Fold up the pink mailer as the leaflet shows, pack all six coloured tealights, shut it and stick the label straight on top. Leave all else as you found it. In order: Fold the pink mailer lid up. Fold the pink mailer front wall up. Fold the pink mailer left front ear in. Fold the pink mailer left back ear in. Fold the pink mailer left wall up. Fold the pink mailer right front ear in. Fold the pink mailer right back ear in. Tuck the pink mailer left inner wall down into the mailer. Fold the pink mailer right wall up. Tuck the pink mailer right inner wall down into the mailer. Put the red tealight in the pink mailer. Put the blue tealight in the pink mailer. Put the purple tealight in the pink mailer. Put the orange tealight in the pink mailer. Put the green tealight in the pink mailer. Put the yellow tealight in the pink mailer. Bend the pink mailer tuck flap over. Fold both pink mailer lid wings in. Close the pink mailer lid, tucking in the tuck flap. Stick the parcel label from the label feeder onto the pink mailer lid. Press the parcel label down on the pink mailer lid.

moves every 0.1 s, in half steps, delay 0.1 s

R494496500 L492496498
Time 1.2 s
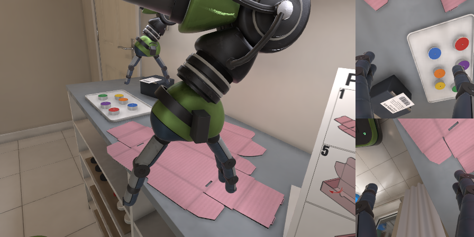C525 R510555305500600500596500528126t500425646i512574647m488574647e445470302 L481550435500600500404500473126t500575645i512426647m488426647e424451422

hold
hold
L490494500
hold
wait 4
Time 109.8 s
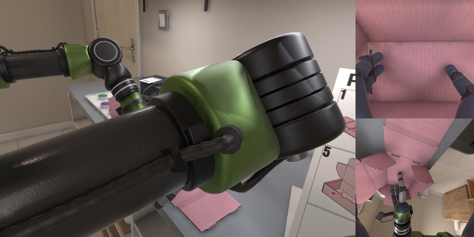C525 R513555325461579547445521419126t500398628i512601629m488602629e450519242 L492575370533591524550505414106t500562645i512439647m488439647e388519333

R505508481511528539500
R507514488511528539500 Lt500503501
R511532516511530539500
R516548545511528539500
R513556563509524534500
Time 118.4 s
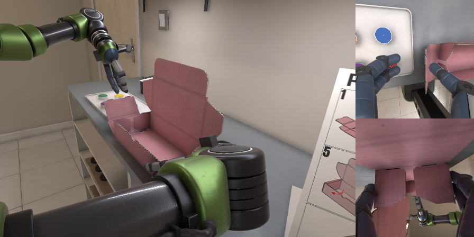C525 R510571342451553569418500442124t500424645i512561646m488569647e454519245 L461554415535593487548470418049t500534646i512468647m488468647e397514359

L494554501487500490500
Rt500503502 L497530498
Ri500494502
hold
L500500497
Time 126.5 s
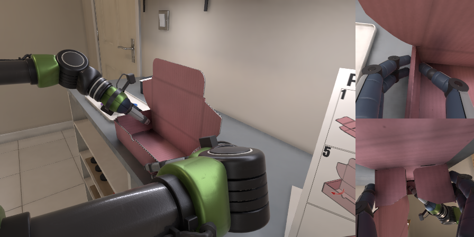C525 R510571341451553569418500443124t500424645i512561646m488569647e454519245 L484570390558568545561500421011t500514643i512486645m488486644e376519324

L504516508506502492500
L506520509509502489500
L506522509509502489500i500506498m500506498
L504520508507502490500
L502518507506502492500t500492498i500508498m500508498
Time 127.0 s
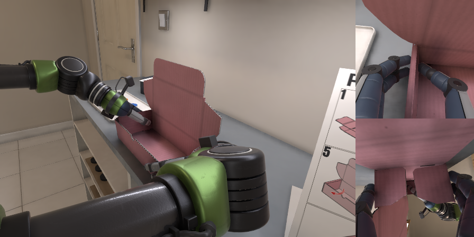C525 R510571341451553569418500442124t500424645i512561646m488569647e454519245 L484571391562563547560500420009t500512643i512487645m488486645e375519324

L499516504506500492500
L500516503506500492500
hold
L500514500t500492497i500508497m500508497
Rt500501501
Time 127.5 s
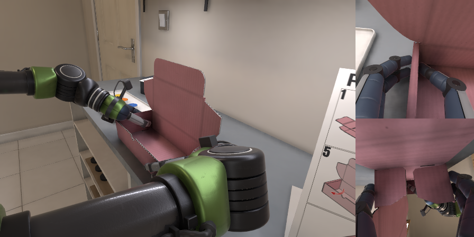C525 R510571341451553569418500442124t500424645i512561646m488569647e454519245 L485572392565557549560500420006t500511643i512488645m488488645e375519323

Ri500498501 L500514500
hold
hold
Rt500502501
L500512500
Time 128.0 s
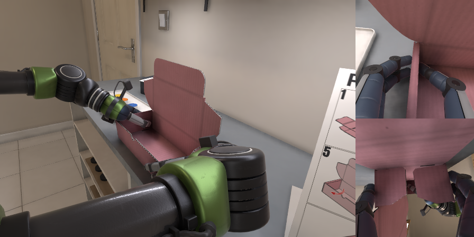C525 R510571341451553569418500443124t500423645i512561646m488569647e454519245 L485573392565558549560500420004t500510643i512488644m488488644e375519323

Rt500501500i500499500m500502500
Rt500493495i500509501m500509497 L500514500
Rt500491494i500517498m500509497 L500518500
Ri500518497 L500520500
Rt500499500i500509497 L500524500t500492496i500507498m500507498
Rt500504503 L500526500
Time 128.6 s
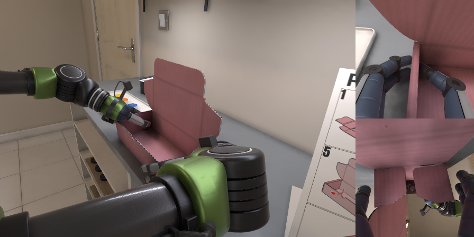C525 R510571341451553569418500442126t500415640i512578645m488577644e454519245 L485573392565558549560500420004t500510643i512489644m488488644e375519323

Rm500501500 L500528500
L500530500
Rt500502501 L500532500
Rt500502501
hold
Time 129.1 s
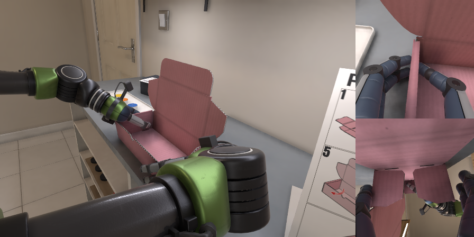C525 R510571341451553569418500442126t500419642i512579644m488579644e454519245 L485574392564559549561501420005t500509642i512488645m488488645e376519324

Rt500503501
hold
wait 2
L500522503502502494500t500493498i500507498m500507498
L502516504501502496500t500497499i500503499m500503499
Rt500503501 L502512504501502498500t500501500i500499500m500499500
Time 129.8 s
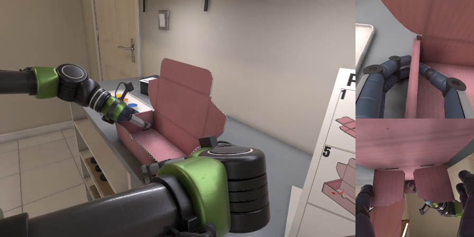C525 R510571341451553569418500442126t500420642i512579644m488579644e454519245 L484574392563561548561501420005t500510642i512488645m488488645e376519324

L504506505501502498500t500502500i500498500m500498500
Rt500502501 L505498506501504498500t500503500i500497500m500497500
Rt500501501 L505492506500504497500t500503500i500496500m500496500
L505488506t500509501i500492501m500492501
L504484505500502500500t500510502i500492501m500492501
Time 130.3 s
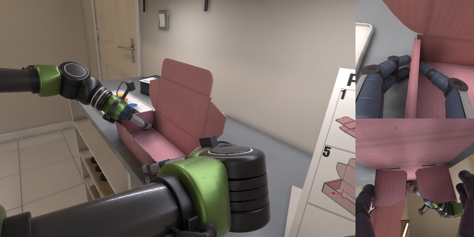C525 R510571341451553569418500442126t500422643i512579644m488579644e454519245 L485574392562563546559500420011t500513643i512485645m488485645e377519325

Rt500499500 L500486503t500509502i500493501
Lt500506502m500496501
Rt500499499
Lt500502500
Lt500501500
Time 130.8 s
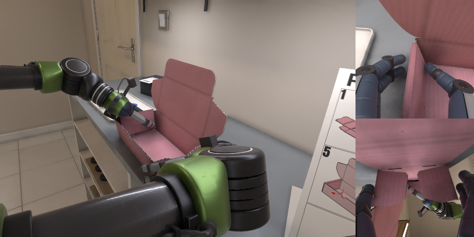C525 R510571341451553569418500442126t500421643i512579644m488579644e454519245 L485572393563563546559500419031t500525645i512476646m488476646e377519325

Lt500501500
Li500503500m500504500
L500498497i500504500m500505500
L499498494i500504500m500505500
L499498494499500502500i500504500m500504500
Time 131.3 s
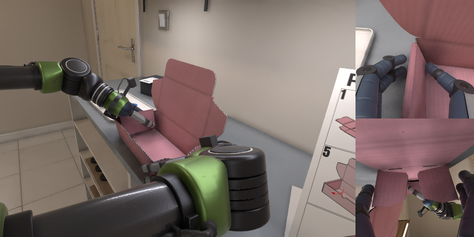C525 R510571341451553569418500442126t500421643i512579644m488579644e454519245 L485572393563563546559500419030t500526645i512479646m488480647e377519325

L498498493t500498500i500501500m500501500
L498498493t500493498i500502499m500503498
L498498493t500489497i500505498m500506498
L499496492499500502500t500494498i500503499m500504498
Lt500496499i500503499m500505499
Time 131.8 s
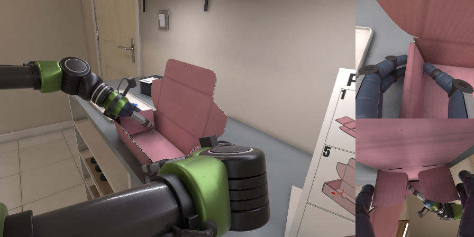C525 R510571341451553569418500442126t500421643i512579644m488579644e454519245 L485572392562564545559500419022t500521644i512482645m488483646e377519325

Lt500496499i500504499m500505498
Lt500494499i500505499m500507498
Ri500498501m500497501 Li500506499
Rt500505502i500495502m500493502 Lt500493498m500508498
Rt500509504i500491504m500490504 Lt500493498i500506499
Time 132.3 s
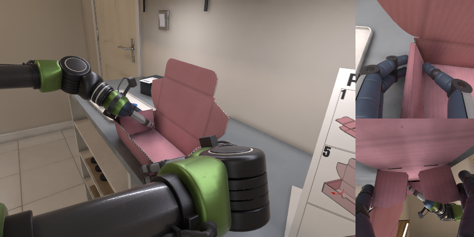C525 R510571341451553569418500442126t500421643i512578644m488578644e454519245 L485572391562564545559500419020t500521645i512483646m488483646e377519325

Rt500509504 Lt500492498i500506498m500508498
Rt500510504i500493503m500491504 Li500507498m500509498
Rt500512504i500492502m500487505 Lt500491497i500508497m500510497
Rt500518505i500489503m500481506 Lt500491497i500509497m500511496
Rt500526506i500483504m500475507
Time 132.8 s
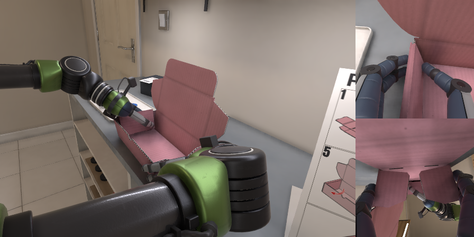C525 R510571341451553569418500442126t500426645i512569648m488575645e454519245 L485572391562564545559501419019t500520645i512484646m488484646e377519325

Rt500523505i500485503m500477506
Rt500527507i500479504m500471506
Rt500522506i500481504m500476505
Rt500520506i500484504m500479505
Rt500514504i500488503m500490502
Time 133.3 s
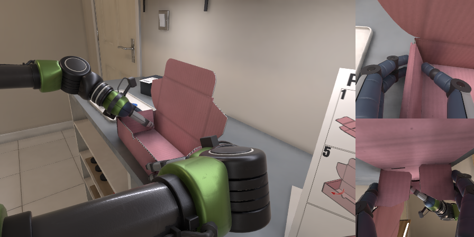C525 R510571341452553570418500443119t500430647i512567648m488566648e454519245 L485572391562564545559501419018t500519644i512484646m488484646e377519325

Rt500512503i500490502m500492501
Rt500510503i500489502m500493501
Rt500509503m500494501
Rt500508502i500492501m500495501
Ri500490502
Rt500517504i500484503m500488502
Rt500519505i500482504m500487503 L500498497
Rt500519504i500482503
Rt500517504i500483503m500488502
Rt500516503m500489502
Rt500514503
Ri500484503m500490502
Rt500512504i500487503m500491502
Rt500510503i500488502m500493501
Rt500509503i500489502m500494501
Ri500488502m500495501 Lt500494498i500506498m500508498
Rt500509503 Lt500498499i500502499m500503499
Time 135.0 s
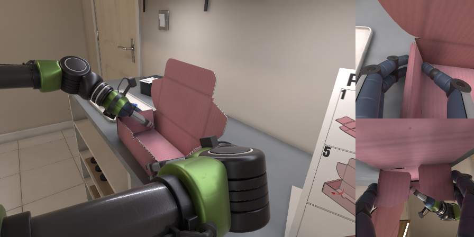C525 R510571341452553570418500443120t500429646i512566648m488566647e454519245 L485572391562564545559501419018t500519644i512484646m488484646e377519325

Rt500508502 Lt500501500i500499500m500499500
Ri500489502m500496501 Lt500502500i500498500m500498500
Rt500508502i500490502 Lt500503500i500497500m500497500
Rt500507502m500496501 Lt500503500
Rt500504501i500496501m500498500
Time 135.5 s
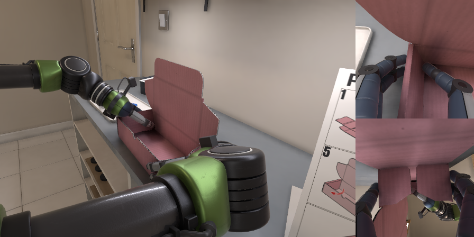C525 R510571341451553569418500442113t500433646i512563648m488564647e454519245 L485572391562564545559500419025t500522645i512480646m488480647e377519325

Rt500502500i500498500m500500499
Rt500501500i500499500m500501499 Lt500501500
Rt500499500i500500499m500502500
Rm500502500
Rt500499500i500501500 Li500500499
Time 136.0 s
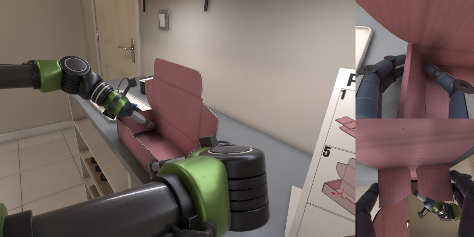C525 R510571341451553569418500442116t500432646i512565647m488566647e454519245 L485572391562564545559500419028t500524645i512480646m488480647e377519325

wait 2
Rm500498500 Lt500499500
Lt500502501i500502501m500505500
L500500500
L500502500501502498500m500501500
L502502501i500504500m500499499
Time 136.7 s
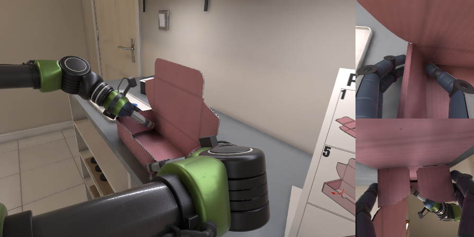C525 R510571341451553569418500442119t500431646i512566647m488567646e454519245 L485572391562564545559500419028t500526645i512480646m488481647e377519325

L500502503502502497500i500504500
L500502503t500496499i500501500m500504499
L500502503501502496500t500490497i500505498m500509498
Ri500500499 L500502503t500485495i500509496m500512496
L502502501501504498500i500510496m500511496
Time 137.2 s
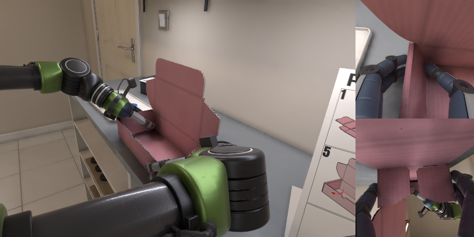C525 R510571341451553569418500442119t500431646i512566647m488567646e454519245 L486572392563563545558500418024t500524645i512482646m488483646e377519325

L502502501501504498500t500491497i500510497m500512496
L501502498502502497500t500495499i500508498
Ri500500501 L500504497504502495500i500507498m500510498
Rm500498501 L500504497505500494500t500496500i500507499
L498506496505500494500i500506498
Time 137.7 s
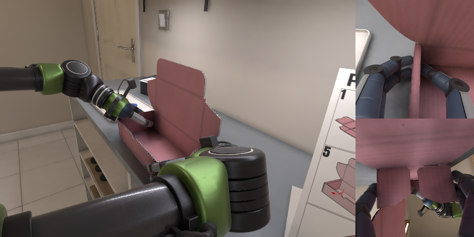C525 R510571341451553569418500442120t500430646i512567646m488567646e454519245 L486573392565561545556500417006t500513642i512490644m488490644e378519325

L498508496503500492500t500495499i500507498m500509497
Lt500493498m500510497
Rt500501500m500497501 L500510497i500507498
Ri500498500
L500512497
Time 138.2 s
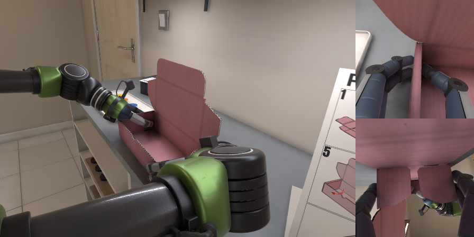C525 R510571341451553569418500442120t500430646i512567647m488568646e454519245 L486573393567558546556500417005t500513643i512491645m488491645e377519325

Ri500499500 L500516497i500507497
L500518497
L501522496
L501524496t500492497m500509497
L501526496
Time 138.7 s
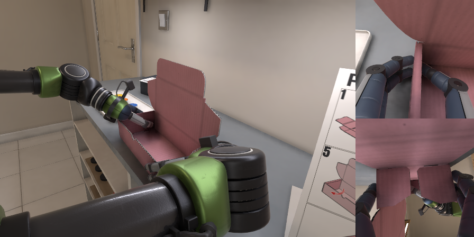C525 R510571341451553569418500442120t500430645i512567647m488567646e454519245 L486573393567558546556500417005t500513643i512491645m488492645e378519325

L500528497
L500530497
hold
L500530497
hold
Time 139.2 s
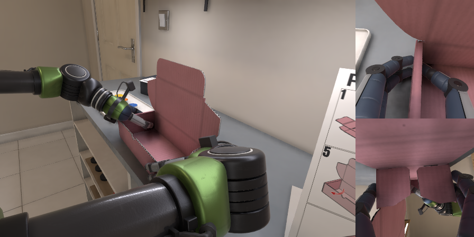C525 R510571341451553569418500442120t500430645i512566647m488567646e454519245 L486574392566559546557500418005t500513643i512491645m488491645e378519326

hold
hold
hold
L500522497504502495500t500496499i500503499m500505499
L501516498502502497500t500499500i500501500m500501500
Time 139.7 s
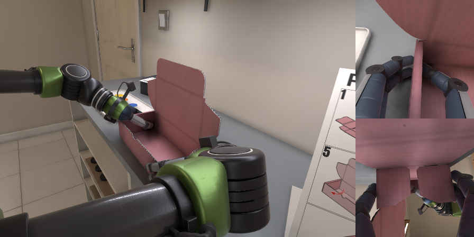C525 R510571341451553569418500442119t500430645i512566647m488566647e454519245 L486574392566560545557500418005t500513643i512491645m488491645e378519326

L501510498501504498500t500501500i500499500m500499500
L503502500501504498500t500503500i500497500m500497500
L504496501t500504500i500496500m500496500
L504490501501502498500t500509500i500489500m500487500
L504486501500502500500t500508501i500488501m500485500
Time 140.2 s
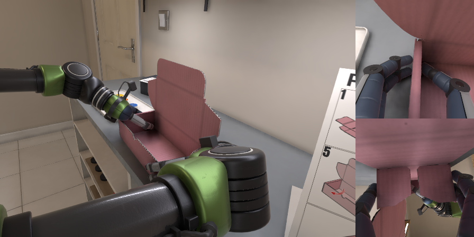C525 R510571341451553569418500442119t500430645i512566647m488566647e454519245 L486574392565562544555500417012t500517643i512487645m488488646e378519326

L504482501499502502500t500506502m500490501
Lt500503502i500495501
Lt500502501
L498496499
Lt500501500
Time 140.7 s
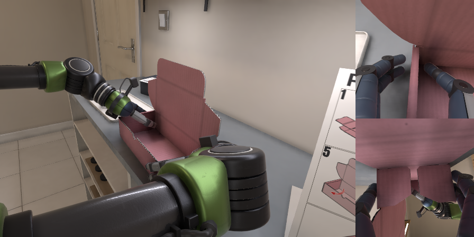C525 R510571341451553569418500442119t500430645i512566647m488566647e454519245 L487572393565563543555500416032t500525645i512477646m488476647e379519326

hold
hold
Rt500500501i500501500
Rt500499500i500502500m500501500
Rt500497500i500505500m500505500
Rt500497500i500505500m500503501
Rt500496500i500505500m500504501
Rm500504500
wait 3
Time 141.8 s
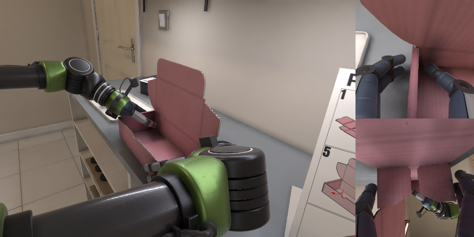C525 R510571341451553569418500442126t500425645i512574647m488574647e454519245 L487572393565563543555500416032t500525645i512476646m488476647e379519326

R510490480 L488480493495500506500t500509500i500491500m500491500
R521480463 L478462486490500513500t500510500i500489500m500490500
R530472447 L464444478487500520500
R533466440 L455434470485500523500i500495500
R533458427 L446430466484500528500
R528452421 L443430466483500529500
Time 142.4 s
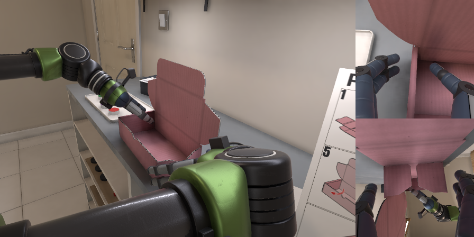C525 R514567335451553569418500442126t500425645i512574647m488574647e453519244 L483565390560571538554500416052t500535645i512466646m488466647e377519324

R519460436 L457448474486500522500
R509476462 L474470485
hold
L496496499
hold
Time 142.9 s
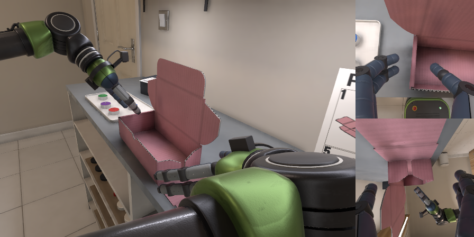C525 R518561324451553569418500442126t500425645i512574647m488574647e452519243 L475556385550581532554500416052t500535645i512466646m488466647e375519323

hold
hold
hold
R497498498
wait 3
R496498499499488492500t500504500i500496500m500496500 L504498488501502506500
R496500499498478483500t500512500i500488500m500488500 L509496479501504508500
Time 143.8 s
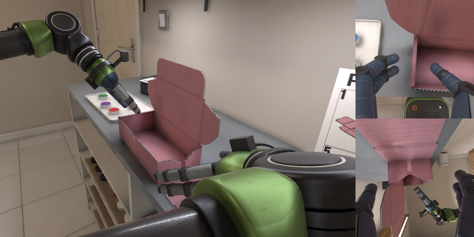C525 R518561324451553569418500442126t500425645i512574647m488574647e451519243 L475556385550581532554500416052t500535645i512466646m488466647e375519323

R494500498497470475500t500512500 L513494470501506511500
R495500496496466472500t500511499i500490499m500489499 L516494467500508513500
R495500496497466470500t500511500i500490500m500489500 L516494467499508512500
R495500496497464470500t500512500i500489500m500489500 L516494467499508512500
R494500498496464472500t500512500i500488500m500488500 L516494467500508513500
